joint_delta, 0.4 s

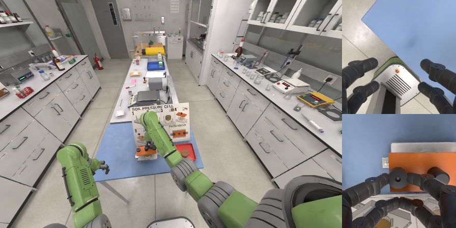R joints -28 28 20 62 124 142 62, 548 53 92, 0 0 -100, -1 100 0, 18, tips 18 -18 144, 18 16 145, -18 4 142, -18 -4 142. L joints 28 -28 71 67 125 142 -129, 399 368 74, 0 0 -100, 70 -71 0, 57, tips 18 36 146, 18 -37 146, -18 -36 146, -18 36 146. Torso joints 769. Base. Camera 116 -9 772, 73 -9 -68, -12 -99 0

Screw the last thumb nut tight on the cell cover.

R502497493517479523611485t500541472i500444447m500454454r500545455 L500498501502500500500501t500500500i500499500m500500500r500501500 B500500500
